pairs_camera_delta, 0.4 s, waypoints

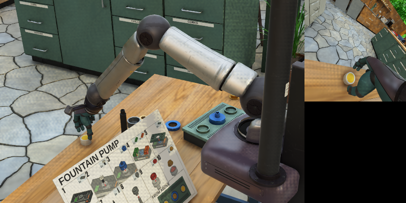R -250 115 1754, 4 86 50, -58 -39 72, 56, tips 15 12 124, 24 82 125, 6 83 125, -10 40 66, -21 39 59. Base. Camera 1017, -4 -86 -50

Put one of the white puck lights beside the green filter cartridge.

position x=+1 y=+19 z=+10 rotation rx=+0.1 ry=+0.0 rz=+0.0 grip=+1 thumb thumb_x=+0 thumb_y=+0 thumb_z=+0 index index_x=+0 index_y=+0 index_z=+0 ring ring_x=+0 ring_y=+0 ring_z=+0 little little_x=+1 little_y=+0 little_z=+0 | base forward=+0 left=+0 turn_left=+0.0
